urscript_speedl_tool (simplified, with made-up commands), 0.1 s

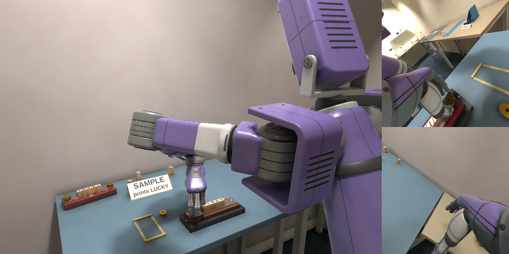R 457 376 1091, 0 100 0, -49 0 87, 96, tips 15 -12 123, 21 106 124, 4 106 125, -13 107 122. L 0 498 780, 0 100 0, -12 0 99, 31, tips 15 -24 124, 24 -70 125, 7 -69 125, -10 -40 66. Base. Camera 561, 0 27 96, 100 1 0

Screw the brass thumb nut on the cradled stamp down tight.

right: speedl(in_tool([0.000, 0.000, 0.000, 0.00, 0.00, 0.00]), a=5)
right: rq_move(0)
right: set_thumb([0.000, 0.000, 0.000])
right: set_index([0.000, 0.000, 0.000])
right: set_middle([0.000, 0.000, 0.000])
right: set_ring([0.000, 0.000, 0.000])
left: speedl(in_tool([-0.002, 0.004, 0.000, 0.00, 0.02, -1.89]), a=5)
left: rq_move(173)
left: set_thumb([0.000, 0.000, 0.000])
left: set_index([0.000, 0.000, 0.000])
left: set_middle([0.000, 0.000, 0.000])
left: set_ring([0.000, 0.000, 0.000])
set_base([0.000, 0.000, 0.00])
